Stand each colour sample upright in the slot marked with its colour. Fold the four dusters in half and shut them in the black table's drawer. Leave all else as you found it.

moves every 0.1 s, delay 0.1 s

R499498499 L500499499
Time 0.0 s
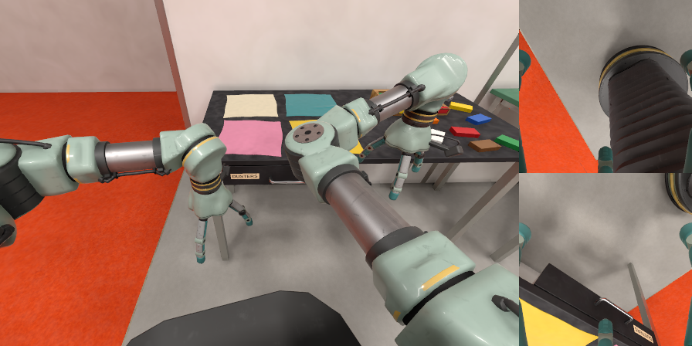C542 R587598359500600500403500477142t500418647i571541647m429541647e526561331 L475618331500600500597500523142t500582647i571459647m429459647e411552303 E486541

E490498
E465494
E430488
E397483
E378480
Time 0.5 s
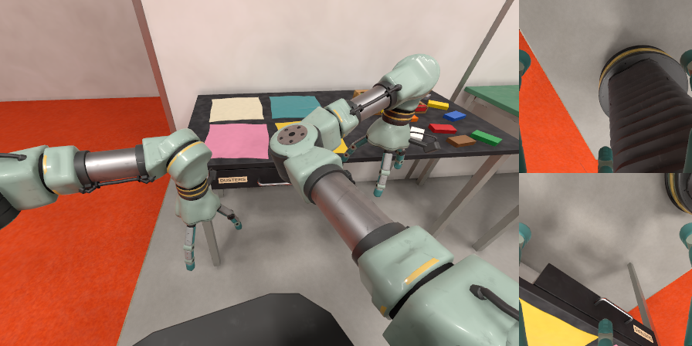C541 R572598367500600500406500467142t500418647i571541647m429541647e516561333 L464619328500600500594500533142t500582647i571459647m429459647e404553293 E480540

E377480
E397483
E432488
R501499499
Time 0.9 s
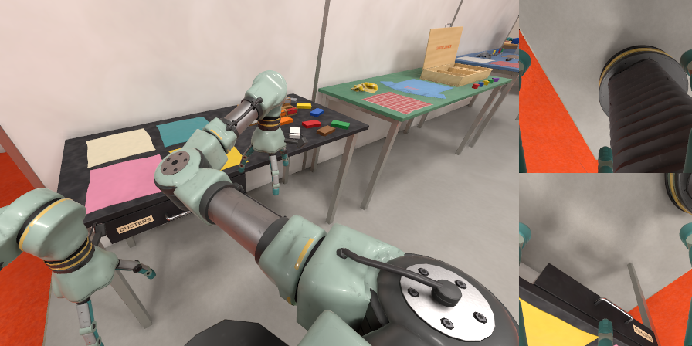C536 R500600384500600500432500427142t500418647i571541647m429541647e465563327 L422621299500600500568500573142t500582647i571459647m429459647e385554240 E453536

hold
hold
hold
hold
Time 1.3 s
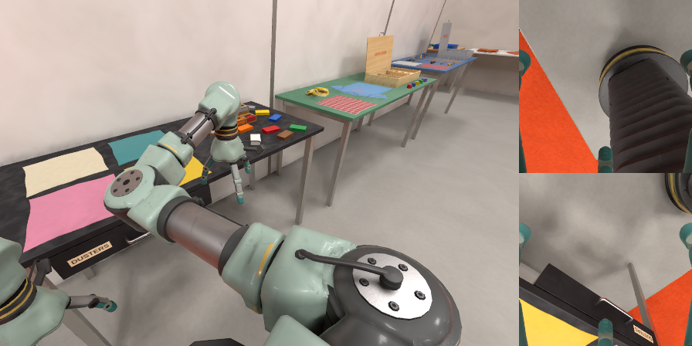C535 R481600382500600500441500419142t500418647i571541647m429541647e453564322 L414621288500600500559500581142t500582647i571459647m429459647e384555225 E446534

hold
L500498498
R501495498 L500496498
R500489498e500493500 L500490498e500492500
R500481498e500485500 L501482499e500485501
R500474499e501478501 L501474499e500476501
R501467499e501472501 L501468499e500471501
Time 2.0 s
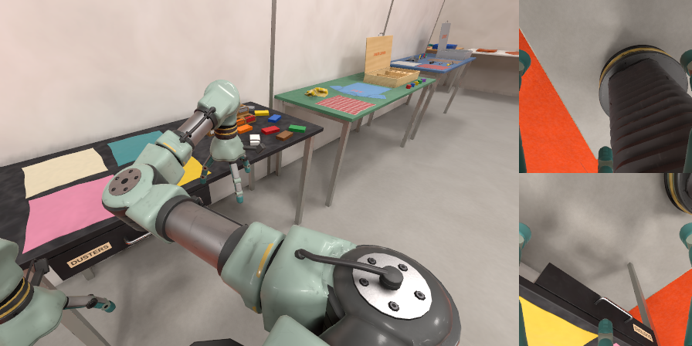C535 R481599382500600500441500419142t500418647i571541647m429541647e453563322 L414620288500600500559500581142t500582647i571459647m429459647e384554225 E446534

R501465499e501470501 L501466499e500469501
R501465499e500469501 L500466499e500469501
R500470499e500473500 L500470499e500473500
R500472499e500475500 L500472499e500475500
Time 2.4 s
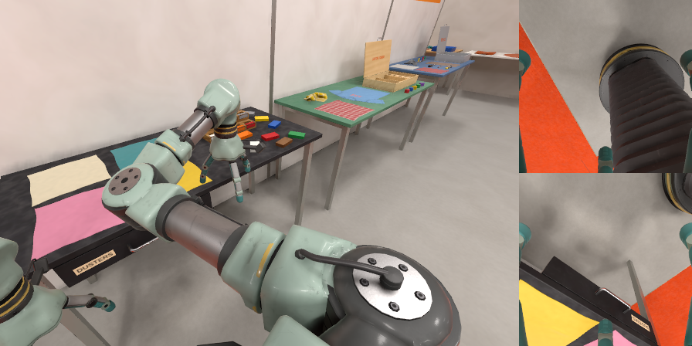C535 R481599382500600500441500419142t500418647i571541647m429541647e453562322 L414620288500600500559500581142t500582647i571459647m429459647e384554225 E446534

R500474498e500477500 L501474498e500477500
R500476498e501480500 L501476499e500478501
R501474498e501478501 L501474498e500476501
R501471499e501475501 L500471499e500473501
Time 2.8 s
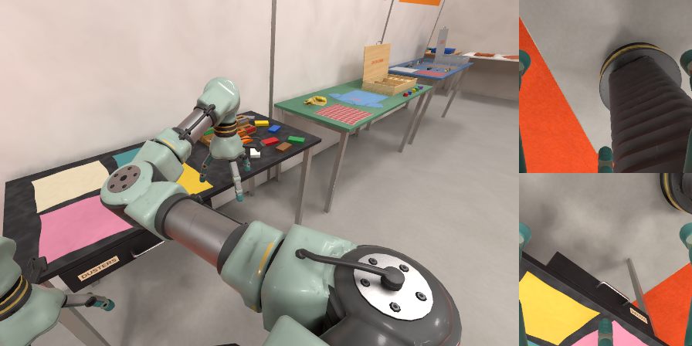C535 R481598382500600500441500419142t500418647i571541647m429541647e453561322 L414619288500600500559500581142t500582647i571459647m429459647e384553225 E446534

R501468499e501472501 L500468499e500471500
R501468499e501472501 L500468499e500471501
R501469498e501473501 L501470499e500472501
R501474499e501478500 L501475499e500475501
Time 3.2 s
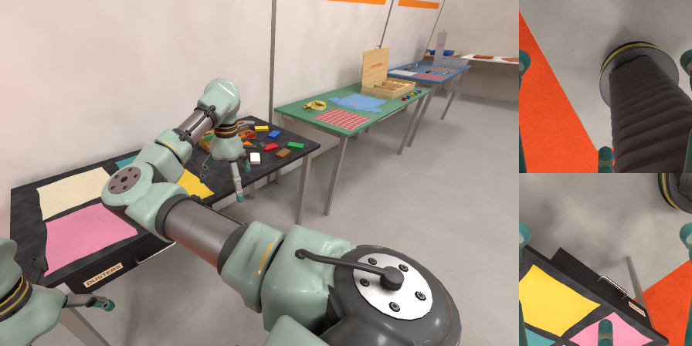C535 R481599382500600500441500419142t500418647i571541647m429541647e453562322 L414619288500600500559500581142t500582647i571459647m429459647e384554225 E446534

R500481499 L501482499e500480500
Le500489500
L500496498
hold
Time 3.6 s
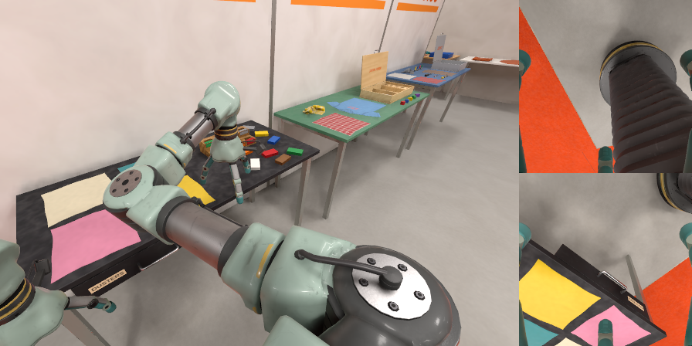C534 R481600382500600500441500419142t500418647i571541647m429541647e453564322 L414621288500600500559500581142t500582647i571459647m429459647e384555225 E446534

hold
R501497498
hold
hold
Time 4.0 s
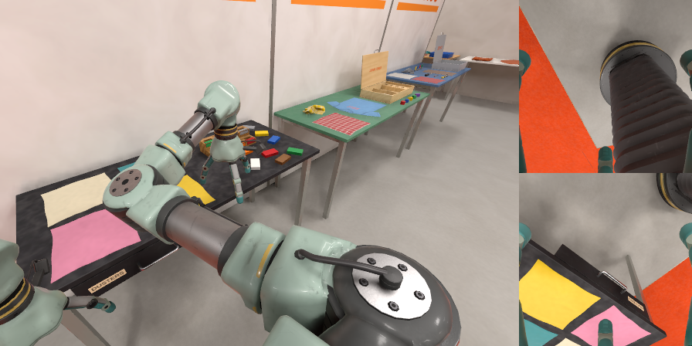C535 R481600382500600500441500419142t500418647i571541647m429541647e453563322 L414621288500600500559500581142t500582647i571459647m429459647e384554225 E446534

L498499493
L494500483
L486502468
L479503453
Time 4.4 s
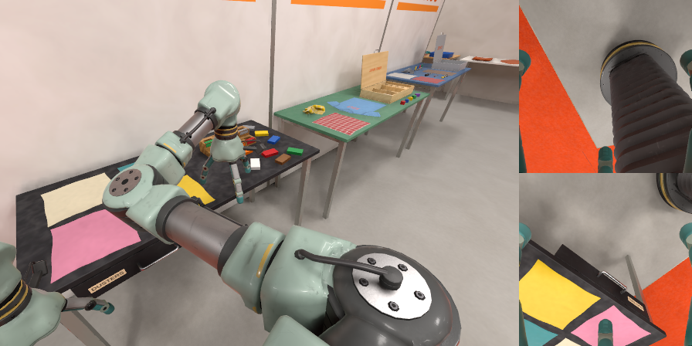C535 R481600382500600500441500419142t500418647i571541647m429541647e453563322 L413621287500600500559500581142t500582647i571459647m429459647e384554223 E446534

L475504442
L473505437
L472505436
L472506437
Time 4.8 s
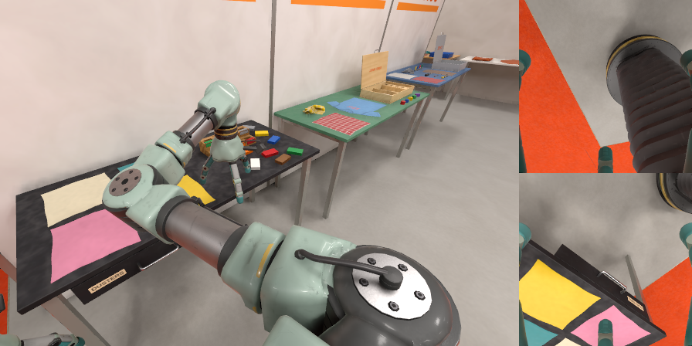C535 R481600382500600500441500419142t500418647i571541647m429541647e453563322 L406622271500600500559500581142t500582647i571459647m429459647e378554207 E446534

L472505437
L473505437
L473505437
R501498499 L473505438
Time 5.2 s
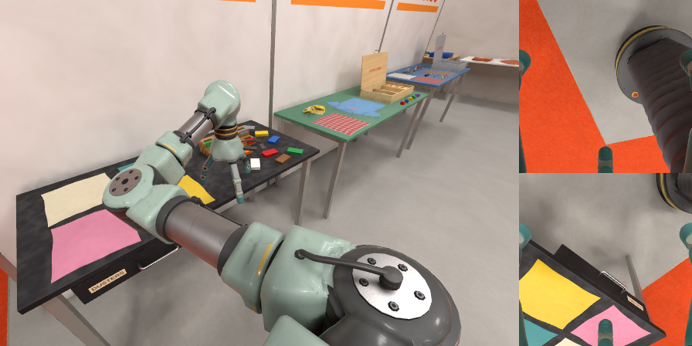C535 R481600382500600500441500419142t500418647i571541647m429541647e453563322 L397625250500600500559500581142t500582647i571459647m429459647e375555184 E446534

L473506437
L473505437
L473505437
L473505438
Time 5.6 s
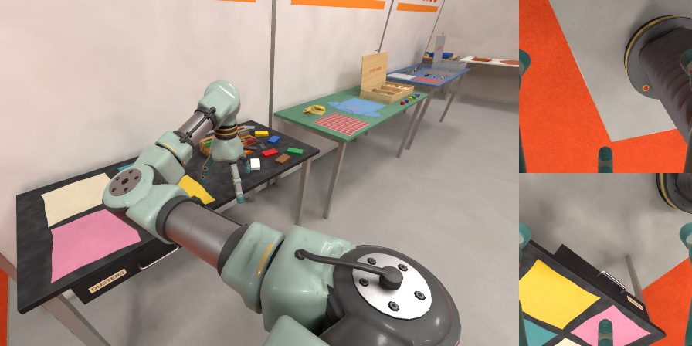C534 R481599382500600500441500419142t500418647i571541647m429541647e453563322 L387627230500600500559500581142t500582647i571459647m429459647e379555161 E446534

L475505442
L477505448
L481503457
L486502467
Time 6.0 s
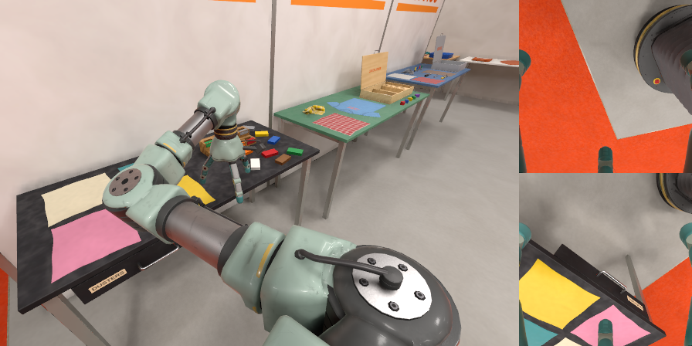C534 R481599382500600500441500419142t500418647i571541647m429541647e453563323 L378629211500600500559499581142t500582647i571459647m429459647e386556142 E446534

L491501478
hold
hold
hold
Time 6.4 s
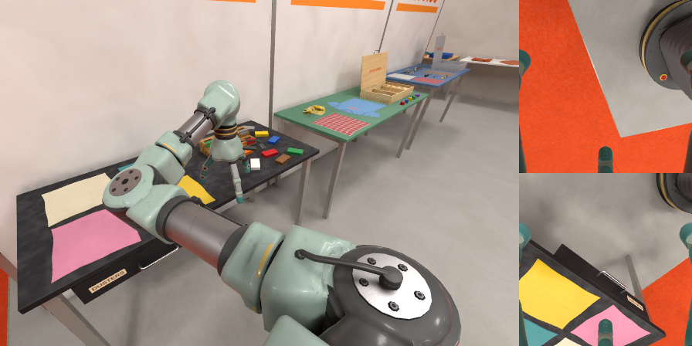C534 R481599382500600500441500419142t500418647i571541647m429541647e453563323 L374630202500600500559500581142t500582647i571459647m429459647e391557135 E446534

hold
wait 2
L503497501
L503496501
hold
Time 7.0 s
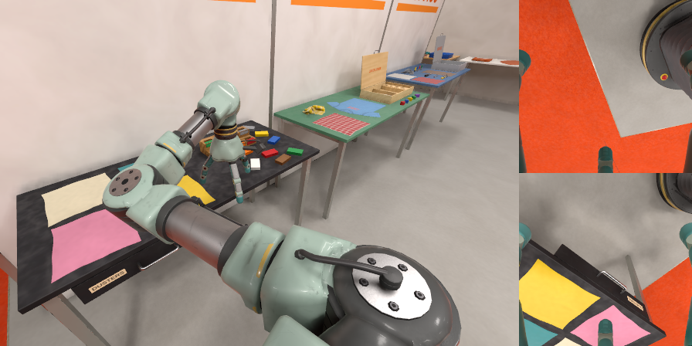C534 R481599382500600500441500419142t500418647i571541647m429541647e453563323 L374630202500600500559500581142t500582647i571459647m429459647e391557135 E446534

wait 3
R502499500
R504500501500500499500
R507500502501500498500
R511501503501500496500
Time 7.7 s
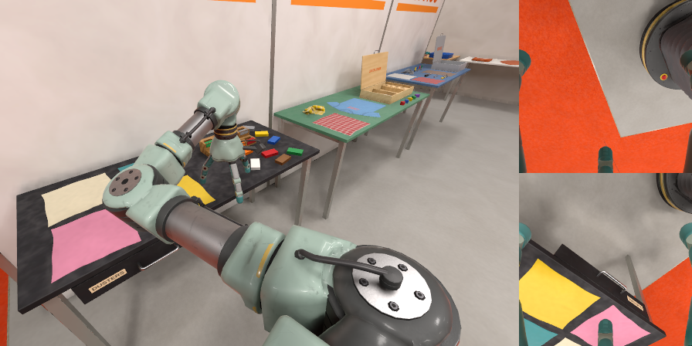C534 R481599382500600500441500419142t500418647i571541647m429541647e453563322 L374629202500600500559500581142t500582647i571459647m429459647e391556135 E446534

R514501505502499494500
R518502506502499492500
R522502507502499490500
R526502507502499488500e509522508
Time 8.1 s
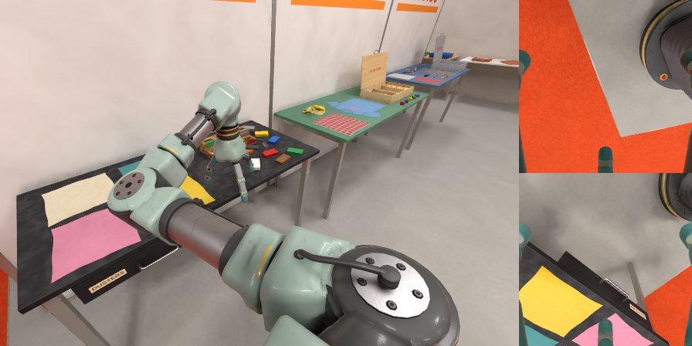C534 R484600384506600502442505419142t500418647i571541647m429541647e454566323 L374629202500600500559500581142t500582647i571459647m429459647e391556135 E446534

R529502508503499486500e511526509
R531501509503498484500e512531507
R533500509503498482500e513532507
R535499509503497480500e515534507
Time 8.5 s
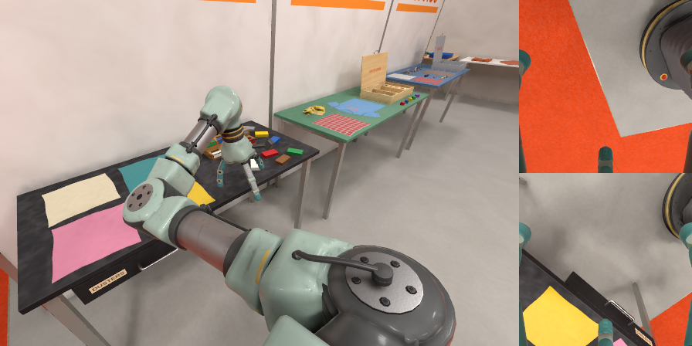C534 R493602386521598505445516418142t500418647i571541647m429541647e457574326 L374630202500600500559500581142t500582647i571459647m429459647e391557135 E446534

R537497509503496478500e518536508
R537494509503495476500e520538507
R537492509503495473500e523540507
R536490509503495471500e525542505
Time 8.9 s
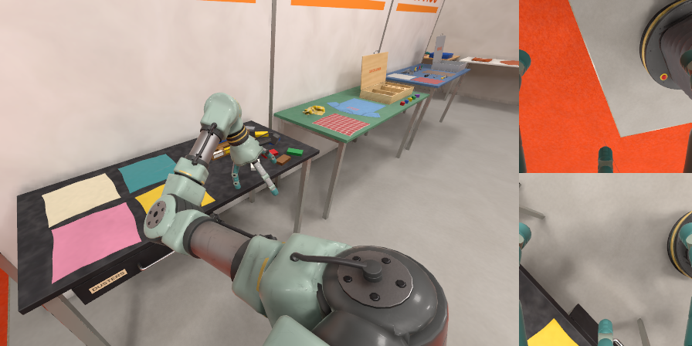C534 R505601389543590509453531417142t500418647i571541647m429541647e462585328 L374630202500600500559500581142t500582647i571459647m429459647e391557135 E446534

R534488509502494469500e529543505
R531485508501493468500e532544504
R527484507500492466500e535545502
R522483507500491463500e539545500
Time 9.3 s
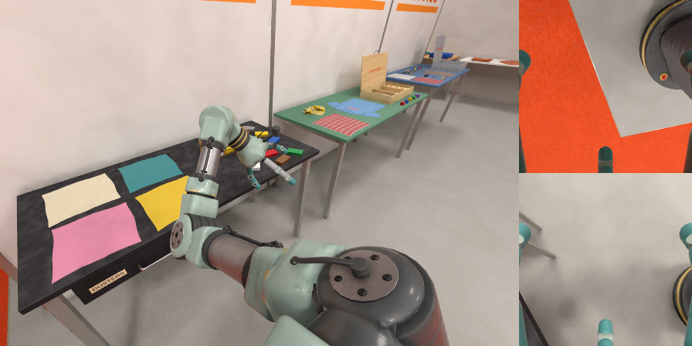C534 R517597392570570514472545415142t500418647i571541647m429541647e471599329 L374630202500600500559500581142t500582647i571459647m429459647e391557135 E446534

R516483506499490461500e542545498
R509483505498489459500e546545496
R502484504498488457500e550543495
R496484502497488455500e555541494
